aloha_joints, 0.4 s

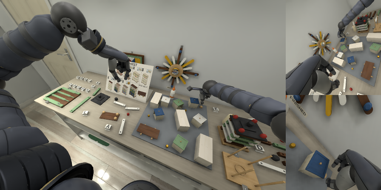R joints 90 15 -113 50 67 -53 45, 758 -181 77, -1 -26 -97, 100 1 -1, 20, tips 15 22 124, 15 71 126, 6 43 75, -10 40 66, -21 39 59. L joints 133 74 -98 122 108 -76 17, 419 248 366, 1 0 -100, -82 57 -1, 6, tips 15 -32 124, 16 -62 125, 6 -44 74, -10 -40 66, -21 -39 60. Torso joints 702. Base. Head 22 42. Camera 128 33 581, 69 29 -66, 38 -92 0
[2.320, 1.283, -1.703, 2.121, 1.883, -1.326, 0.296, 0.07, 0.015, -0.032, 0.124, 0.016, -0.062, 0.125, 0.006, -0.044, 0.074, -0.010, -0.040, 0.066, -0.021, -0.039, 0.060, 1.574, 0.262, -1.966, 0.872, 1.175, -0.919, 0.783, 0.20, 0.015, 0.022, 0.124, 0.015, 0.071, 0.126, 0.006, 0.043, 0.075, -0.010, 0.040, 0.066, -0.021, 0.039, 0.059, 0.702, 0.000, 0.000, 0.000, 0.392, 0.726]

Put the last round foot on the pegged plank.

[2.320, 1.282, -1.703, 2.120, 1.884, -1.326, 0.297, 0.07, 0.015, -0.031, 0.124, 0.015, -0.063, 0.125, 0.006, -0.044, 0.074, -0.010, -0.040, 0.066, -0.021, -0.039, 0.060, 1.554, 0.261, -1.967, 0.858, 1.160, -0.899, 0.788, 0.20, 0.015, 0.023, 0.124, 0.015, 0.071, 0.126, 0.007, 0.043, 0.074, -0.010, 0.041, 0.066, -0.021, 0.039, 0.059, 0.702, 0.000, 0.000, 0.000, 0.390, 0.726]
